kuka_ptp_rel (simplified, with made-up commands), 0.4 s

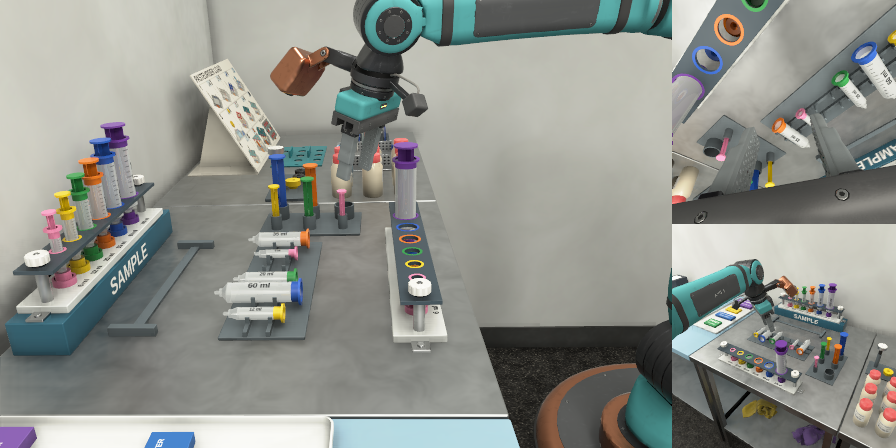R joints 13 -4 96 -11 77 43, 634 -174 187, 15 -23 -96, 82 58 -1, 50. Camera 941 641 430, -29 -88 -36, -94 33 -4

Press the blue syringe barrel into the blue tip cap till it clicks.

PTP_REL {A1 -4.82, A2 2.68, A3 4.19, A4 -1.17, A5 -16.56, A6 -11.47}
